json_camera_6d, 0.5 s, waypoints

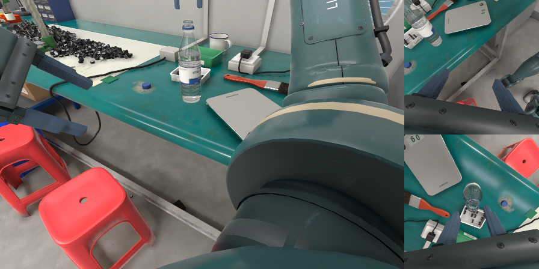R -34 -326 473, 1 75 66, -97 17 -18, 46. L -200 -50 313, 58 29 76, 18 86 -47, 86. Camera 341, 0 -75 -66
{"right": {"position": [-0.034, -0.326, 0.473], "rotation": [0.243, 0.642, -0.727, -0.970, 0.165, -0.179], "gripper": 0.046}, "left": {"position": [-0.200, -0.050, 0.313], "rotation": [0.792, -0.410, -0.452, 0.177, 0.863, -0.473], "gripper": 0.086}}

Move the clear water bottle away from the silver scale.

{"right": {"position": [-0.036, -0.321, 0.483], "rotation": [0.236, 0.649, -0.723, -0.972, 0.161, -0.173], "gripper": 0.046}, "left": {"position": [-0.194, -0.049, 0.322], "rotation": [0.749, -0.478, -0.459, 0.260, 0.849, -0.459], "gripper": 0.086}}
